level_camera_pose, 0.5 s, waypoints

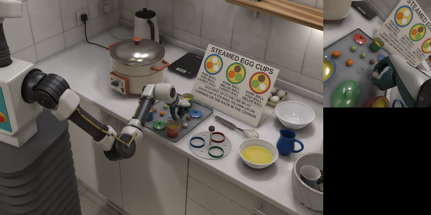R 78 1195 1563, 1 100 -1, 65 0 76, 14, tips 15 33 124, 24 62 125, 6 61 124, -10 40 61, -21 39 55. Base. Camera 1236, 0 59 81, 100 0 0
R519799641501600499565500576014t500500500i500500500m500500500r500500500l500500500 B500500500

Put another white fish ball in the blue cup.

R511784643500600499549500587000t501509497i499494498m500497499r500501497l500501497
